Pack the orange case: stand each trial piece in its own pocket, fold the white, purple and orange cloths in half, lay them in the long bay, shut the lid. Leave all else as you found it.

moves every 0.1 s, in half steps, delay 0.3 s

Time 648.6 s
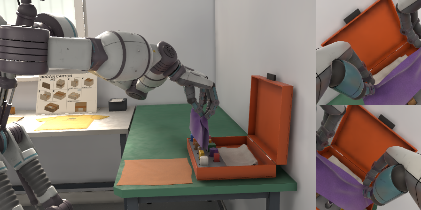C510 R542560542517599503597483518000t523552652i530572653m505564654e423498457 L542560585517599497403517516000t521454655i530437655m506440654e476553694

R517528500 L517528500
R518526502499500498500 L518526502501500497500
R520524501 L520524503
R522526500501500497500 L522526500499502498500
R523524500501500497500 L523524500
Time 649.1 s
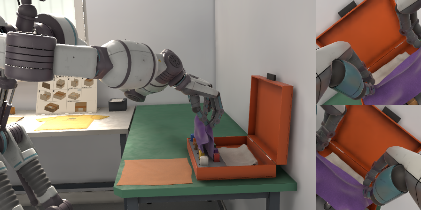C510 R546568542517599503597483518000t523552652i530572653m505564654e426503460 L547568585517599497403517516000t521454655i530437655m506440654e474556694

R523524500 L523524500499500496500
R523522500499500498500 L523522500e498500501
R523522500 L524524502
R526520501500500496500 L524520502499500498500
R524524502 L522524500499500498500
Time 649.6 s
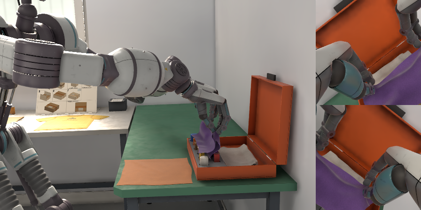C510 R552575542518598503597482518000t523552652i530572653m505564654e429507463 L553574585519598497403519516000t521454655i530437655m506440654e473557694

R523524500e513510517 L523522500499500496500
R523520500501500497500e513508517 L526520501
R524520502500500496500e510512515 L526520501
R526522501 L524522502499500496500
R526522501500500496500 L523522500
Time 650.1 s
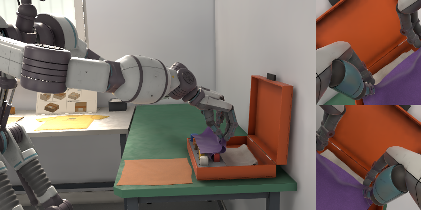C510 R559580542520598504596480518000t523552652i530572653m505564654e432511468 L559580585520598497403520516000t521454655i530437655m506440654e473558693

R526520501 L524522502500500496500
R525520499501502497500 L526518501500500496500
R525520499500502496500 L526520501499500496500
R524522502500500496500 L525520499499500496500
R526520501500500496500 L526522501499500496500
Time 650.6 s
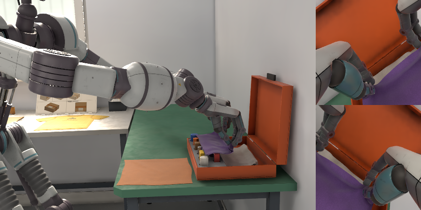C510 R566586542523597504596477518000t523552652i530572653m505564654e435514473 L566586585523597497404523516000t521454655i530437655m506440654e472560691

R526520501500500496500 L524520502498500494500
R524522502500500496500 L524520502
R524522502500500496500 L523522500500500496500
R525520499502500493500 L526522501500500494500
R525520499502500493500 L524522502499500492500
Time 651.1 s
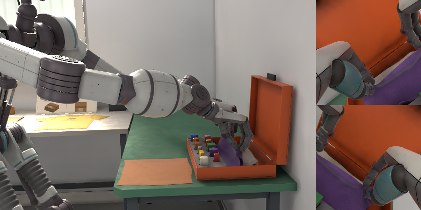C510 R574592543526596505595474518000t523552652i530572653m505564654e438520479 L574592585526597495405526516000t521454655i530437655m506440654e472562689

R525520499500500494500e510514522 L522520500e499504496
R526518501500500494500e511510524 L522520500498500494500e500502496
R526518501502500495500 L522520502498500494500
R523518500500500496500 L518520502500500494500
R522512500500502496500 L515514499
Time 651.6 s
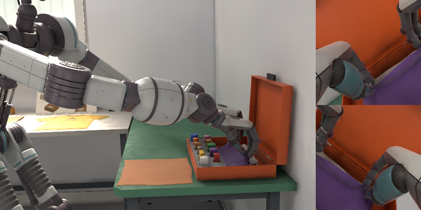C510 R580597542530595505593469518000t523552652i530572653m505564654e440523484 L580597585530595495406530516000t521454655i530437655m506440654e472563687

R516508503 L508508499
R513506500501500497500 L504502500499500498500
hold
R500502500499500498500
R500500500 L500500500
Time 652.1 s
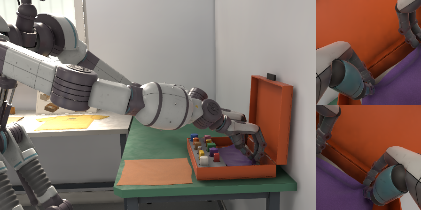C510 R585600542533594506593466517000t523552652i530572653m505564654e443526490 L584600585533594495407533516000t521454655i530437655m506440654e472564685

hold
hold
L504502500
L506504500
R500502500 L508504499
L507504502
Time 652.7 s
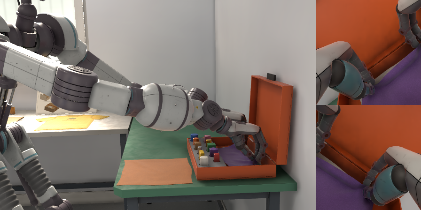C510 R586601542534594506592465517000t523552652i530572653m505564654e443527490 L584600585534594494407534516000t521454655i530437655m506440654e471564686

L504502500
hold
hold
hold
Rt500504499m501498499 Lt502484495i500509497m500502499
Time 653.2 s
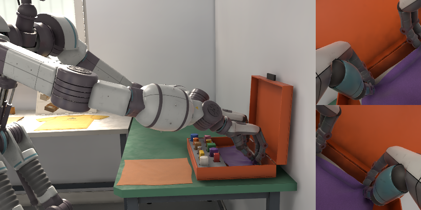C510 R586601542534594506592465517000t523552652i530572653m505564654e443527491 L586601586533594494407534516000t521454655i530437655m506440654e472564685

R498500501t499497500i500501501m500504500 Lt501493497i500498500m500495500
Rt499490501i500504501m500511500 Lt501502498i500491500m500488500
Rt498487501i500505501m500513500 L498500501t501506499i500487500m500485501
Ri500504501 Lt501509500i500488498m500489500
Rt500495501 Lt500505500i500493499
Li500498500
hold
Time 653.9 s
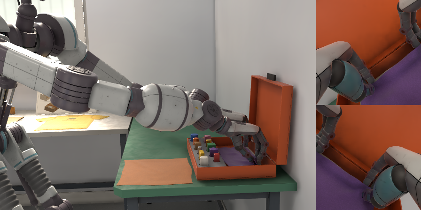C510 R586601542534594506592465517010t522544652i530575654m506573654e443527490 L585601585534594494407534516005t521455653i530430655m506429654e472565685

hold
R498500501
L498500501
R497500499 L497500499
R497500499 L497500499
hold
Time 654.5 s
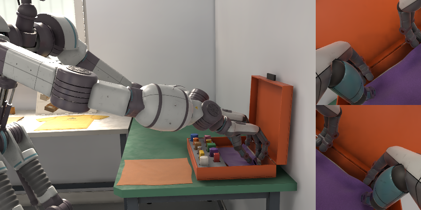C510 R586601543534594506592465517018t521539653i530577655m506578654e443527490 L585601586534594494407534516016t522460653i530424655m506423654e472565685

L498500501
hold
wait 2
R494484500t500497500i500503500m500503500 L496484500t500505500i500496500m500496500
R487466499t500493500i500506500m500506500 L489466500t500508500i500492500m500492500
R480444499t500490500i500509500m500509500 L480444499t500510500i500490500m500490500
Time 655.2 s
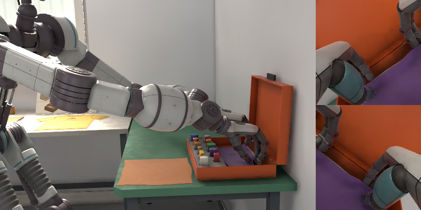C510 R585601542534594506592465517018t521539653i530577655m506578654e442527490 L585601585534594494407534516016t522460653i530424655m506423654e471565685

R474432499t500489500i500511500m500510500e489460459 L474432499t500511500i500489500m500489500e509480518
R459430494501500502500t500489500i500511500m500511500 L461430493t500511500i500490500m500490500e509478518
R444440487500500504500 L446438486501500504500i500493500
R428464480498500511500t500496500 L430460479502500510500
R420482474497498516500 L421480472502500516500
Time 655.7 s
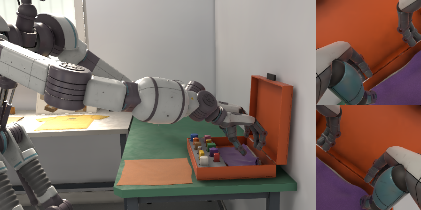C510 R581591542534594506592465517037t521529653i530587655m506587654e440523483 L581591585534594494407534516038t521471653i530413655m506413654e472562688

R415496472498498518500 L416496470503500518500
R415504472498500518500e461468446 L415502468504500518500
R415504472496500518500 L415502468504500516500e503508484
R414502470496500518500 L416502470504500516500
R412502471498500518500 L416502470504500516500
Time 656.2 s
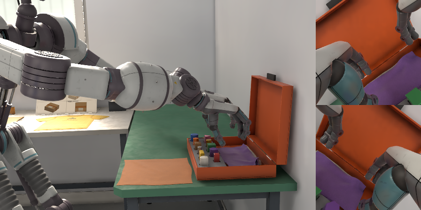C510 R562581537526596504595473518052t521522653i530594655m506594654e430515467 L562582580526597495405526516052t521478653i530406655m506406654e472562689

R414504470498500518500 L415504468504500518500
R415506472496498518500 L413504468503500518500
R416508474496498518500e461472465 L414508470503500518500
R414514477498500518500e460478466 L416516474504500516500
R413522479499500515500e456490467 L414522477503500514500e490520480
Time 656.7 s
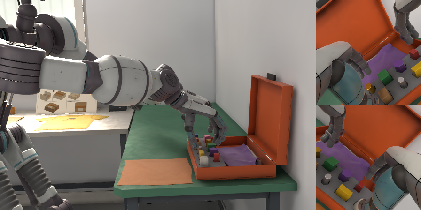C510 R539582530513599502598487518052t521522653i530594655m506594654e418508454 L539582573513599498402513516052t521478653i530406655m506406654e472565684

R413534484e450506470 L415530483
R417538489500500504500 L417536489
R419548494 L418546492
R425550498 L425552494
R439554497 L439554497
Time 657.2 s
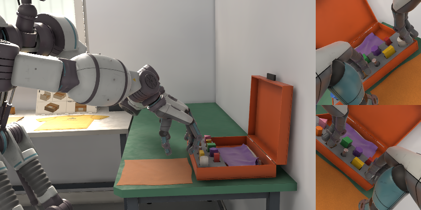C510 R516586524501600500598499518052t521522653i530594655m506594654e405505445 L516586567502600499401502516052t521478653i530406655m506406654e468571679

R457554499e476524492 L457556499
R477550500 L477550500e481512511
R492542501 L492542501
R500528500 L500528500
R500518500 L498520501
